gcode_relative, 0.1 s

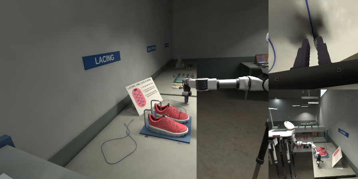R 717 -358 29, 0 0 -100, -41 -91 0, 16. Base. Camera 659 1025 639, 40 -86 -32, -92 -39 -9

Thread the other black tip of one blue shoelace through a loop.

G91 G1 X-0.4 Y-0.2 Z-5.5 A-0.5 B-0.1 C-0.5 S15.6
